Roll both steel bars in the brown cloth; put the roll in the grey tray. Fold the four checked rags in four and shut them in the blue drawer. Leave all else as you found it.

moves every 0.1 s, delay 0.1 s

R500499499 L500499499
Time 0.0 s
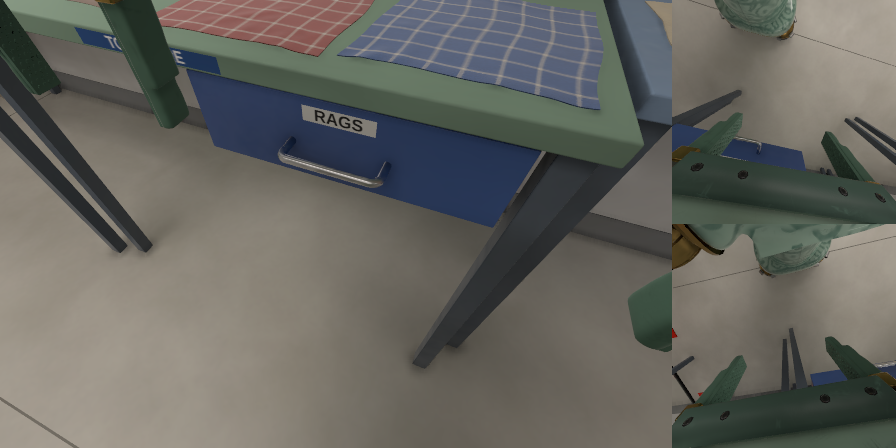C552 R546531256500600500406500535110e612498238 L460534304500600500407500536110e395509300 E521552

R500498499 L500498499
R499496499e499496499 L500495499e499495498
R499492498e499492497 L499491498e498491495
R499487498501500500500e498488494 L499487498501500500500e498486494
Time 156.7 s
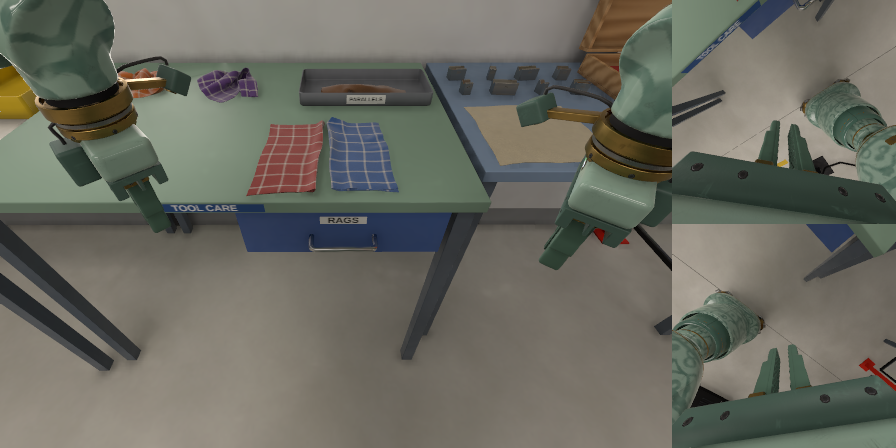C546 R563572306500600500561500579013e625525271 L447572319500600500567500426013e387517279 E500546

R485511510506494498500
R477516515508492497500
R471520519510490497500
R469522520512488496500
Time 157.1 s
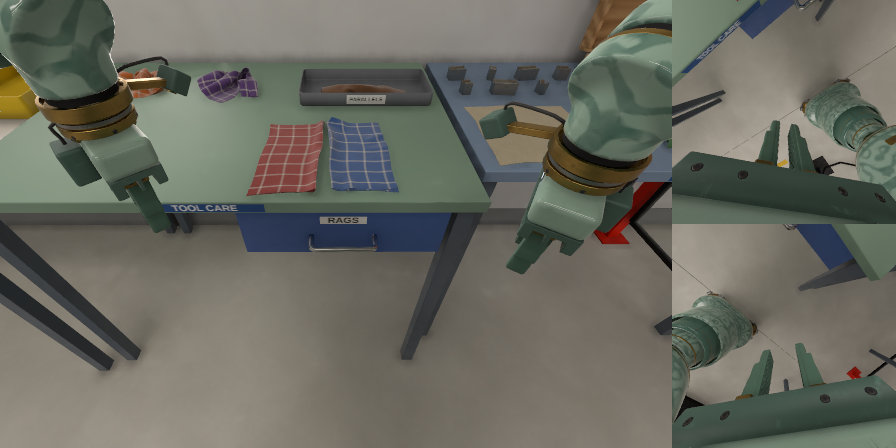C546 R556578311503600509554491584032e621525277 L447572319500600500567500426013e387517279 E500546

R468522520513488496500
R468522520512488497500
R468522521512488497500
R468522521513488496500
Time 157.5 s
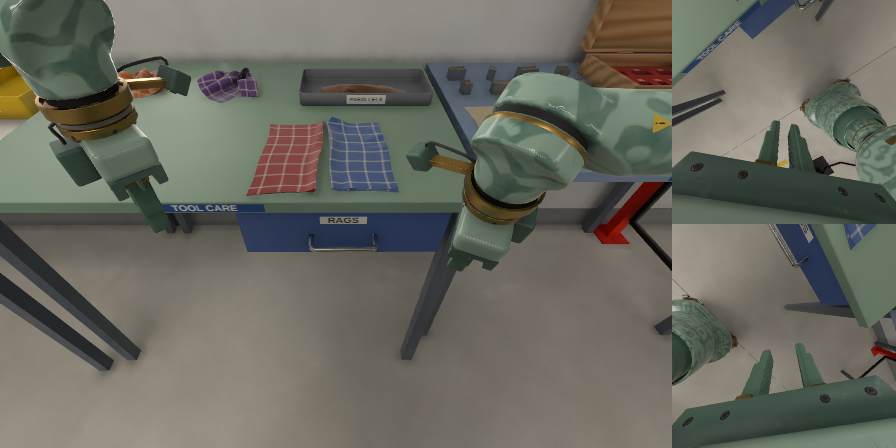C546 R543588320505596526538474589032e610527288 L447572319500600500567500426013e387517279 E500546

R468521520513488496500
R468521520512488496500
R468521521512488497500
R468521521513488497500
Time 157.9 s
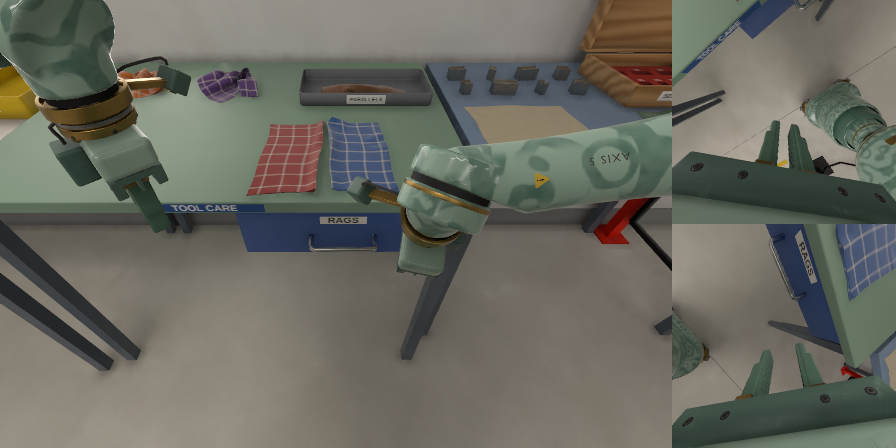C546 R529597329505590543520457588032e597531297 L447572319500600500567500426013e387517279 E500546

R468521520513488497500e467507513
R470522520512489496500e465504512
R474522521511490497500e469507509
R479523519509493498500e472508507
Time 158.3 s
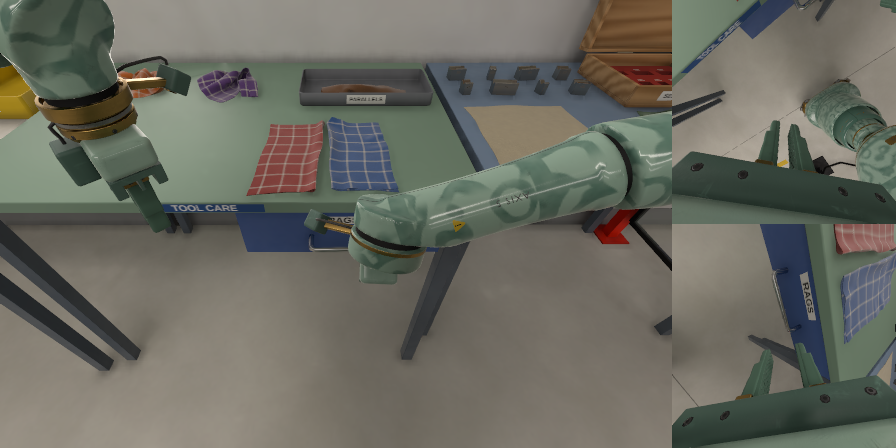C546 R516607338502581558504442581032e583534303 L447572319500600500567500426013e387517279 E500546

R484522518507497500500e476509505
R487522517506499500500
R489522517505500500500e480515502
R490524517505500500500e477510502
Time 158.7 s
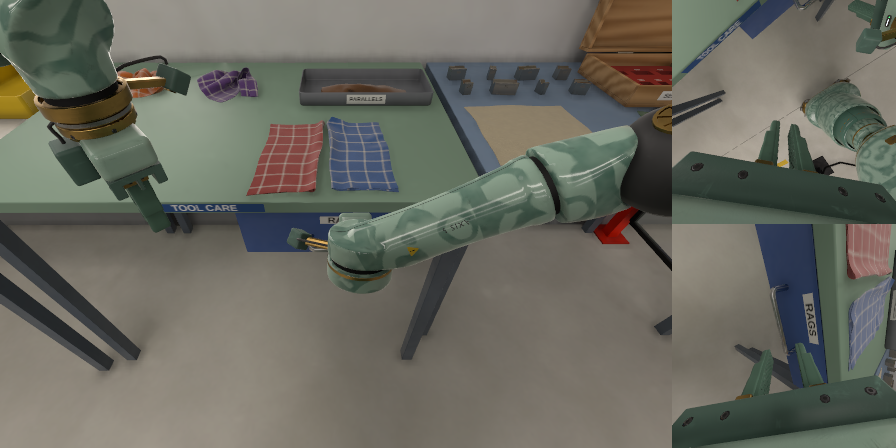C546 R509617346500575566499434575032e572539305 L447572319500600500567500426013e387517278 E500546

R490523517505500501500e475506501
R492518514504500501500e480505501
R495511510503500500500e487503500
Re494502500
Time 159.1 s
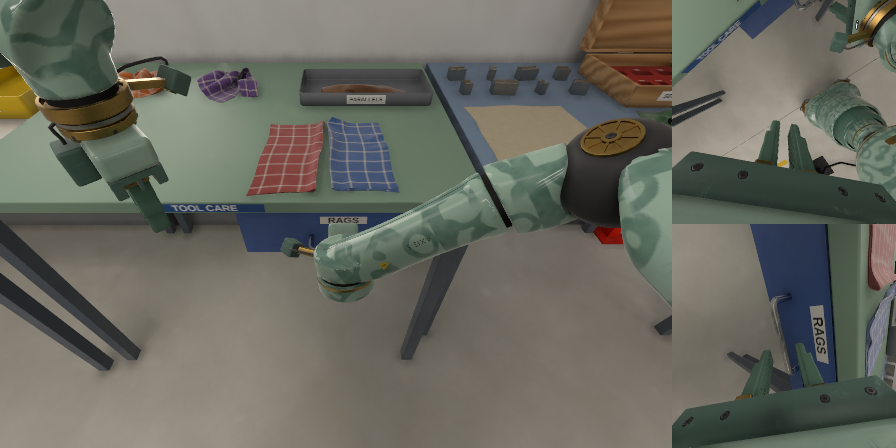C546 R506626352500571570500430571032e562542306 L447572319500600500567500426013e387517278 E500546

R500501501
hold
hold
R500501502
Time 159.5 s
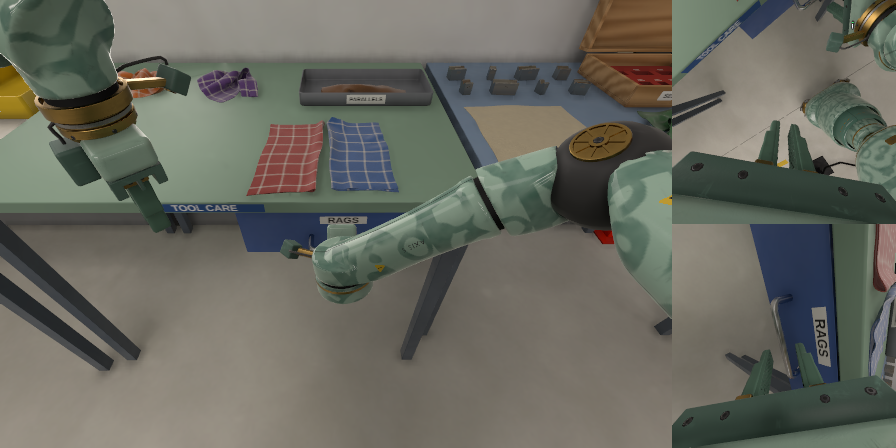C546 R505627353500571571500429571032e560543306 L447572319500600500567500426013e387517278 E500546

R500503504
R500506506
R501508508
R500508508
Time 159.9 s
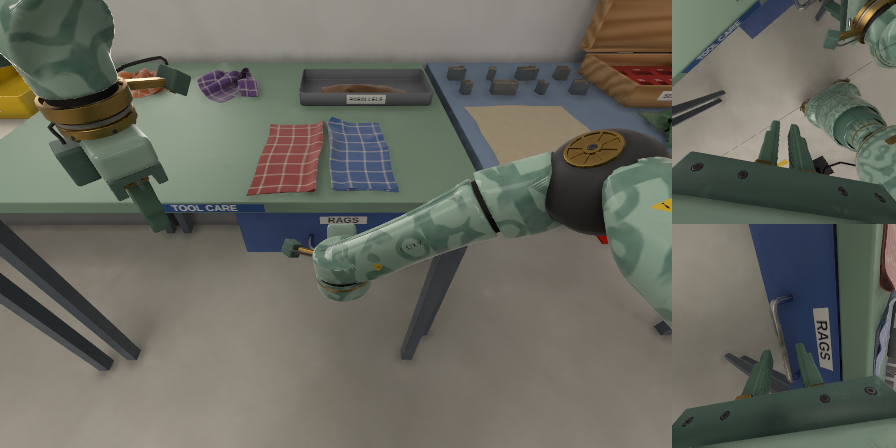C546 R505629355500571571500429571032e560545306 L447572319500600500567500426013e387517278 E500546

R500508508
R500508509
R501508508500500501500
R500506506
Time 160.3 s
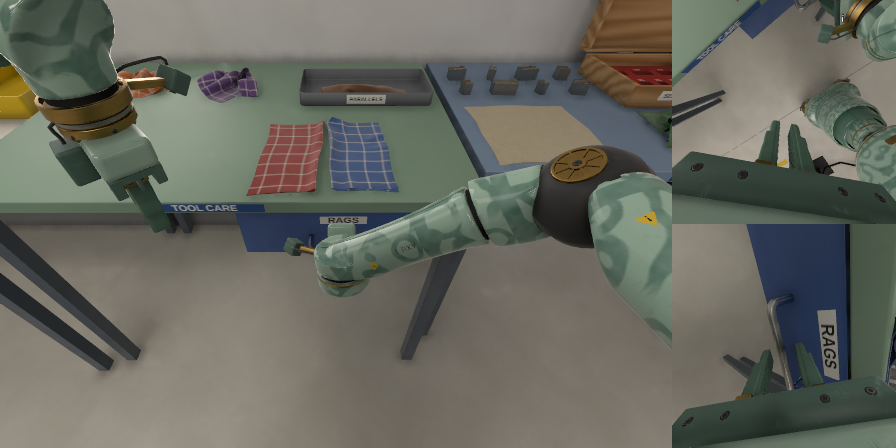C546 R505633359500571571500429571032e559549305 L447572319500600500567500426013e387517278 E500546

R500503504
R499502502
hold
hold
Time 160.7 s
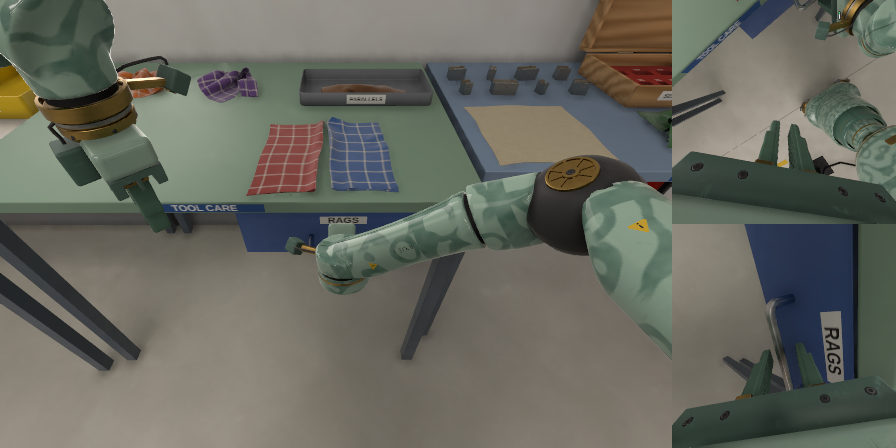C546 R505634361500571571500429571032e559551305 L447572319500600500567500426013e387517278 E500546

hold
R501499500500500500468
hold
R500499499
hold
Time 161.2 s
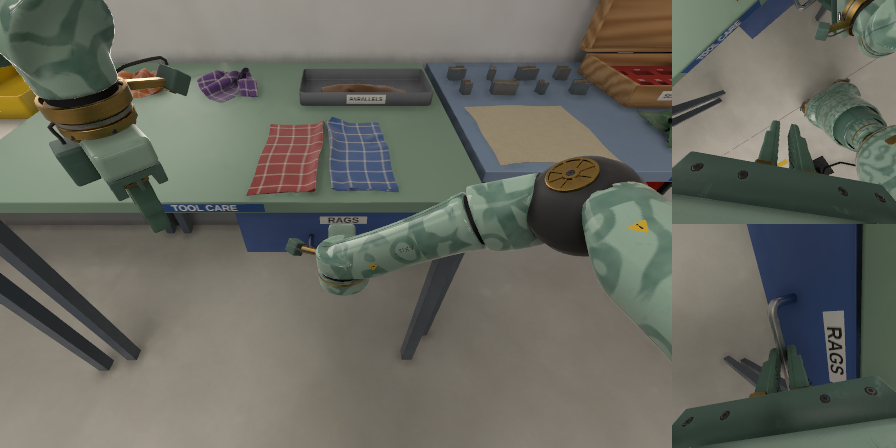C546 R505635361500571570500430571012e559551305 L447572319500600500567500426013e387517278 E500546

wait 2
R500497498
R500497496
R500496492
R500496488500499500500
R500496487
